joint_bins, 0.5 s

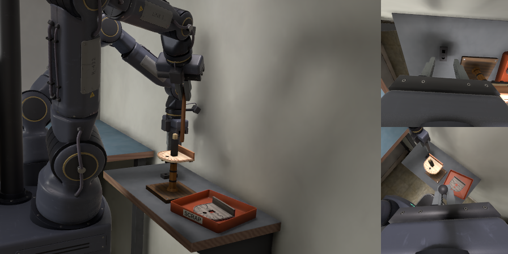R joints 7 -6 33 113 -4 47 -20, 391 -77 350, 42 39 -82, 69 -73 0, 8. L joints -4 44 -9 81 -17 55 5, 550 239 96, 0 0 -100, -3 -100 0, 46. Torso joints 535. Base. Camera -221 -1086 531, 52 83 -22, 85 -52 6

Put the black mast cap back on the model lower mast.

128 128 128 128 128 128 128 13 135 145 126 129 128 108 131 107 128 128 128 128
